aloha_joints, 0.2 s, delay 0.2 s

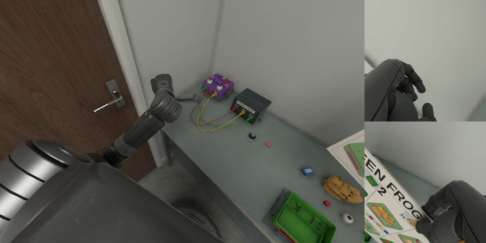R joints 161 67 -114 98 -80 115 -125, 319 -406 571, -20 11 -97, 84 -49 -23, 0, tips 16 41 124, 21 53 125, 5 51 124, -12 48 122, -27 51 108. L joints 11 27 -16 131 -30 -92 50, 449 340 251, 44 37 -82, -63 -53 -57, 9, tips 18 -30 107, 18 -64 108, 7 -43 74, -10 -40 66, -21 -39 60. Torso joints 379. Base. Head 30 52. Camera 56 37 664, 53 31 -79, 50 -87 0
[0.197, 0.470, -0.275, 2.288, -0.532, -1.612, 0.872, 0.09, 0.018, -0.030, 0.107, 0.018, -0.064, 0.108, 0.007, -0.043, 0.074, -0.010, -0.040, 0.066, -0.021, -0.039, 0.060, 2.808, 1.173, -1.987, 1.714, -1.388, 2.015, -2.188, 0.00, 0.016, 0.041, 0.124, 0.021, 0.053, 0.125, 0.005, 0.051, 0.124, -0.012, 0.048, 0.122, -0.027, 0.051, 0.108, 0.379, 0.000, 0.000, 0.000, 0.524, 0.907]

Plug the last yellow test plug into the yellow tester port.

[0.198, 0.469, -0.276, 2.288, -0.534, -1.613, 0.872, 0.10, 0.018, -0.029, 0.106, 0.017, -0.065, 0.108, 0.007, -0.044, 0.074, -0.010, -0.040, 0.066, -0.021, -0.039, 0.060, 2.809, 1.172, -1.986, 1.712, -1.387, 2.016, -2.189, 0.00, 0.016, 0.072, 0.107, 0.019, 0.031, 0.113, 0.005, 0.043, 0.120, -0.012, 0.045, 0.120, -0.028, 0.051, 0.108, 0.379, -0.001, 0.003, 0.032, 0.525, 0.907]
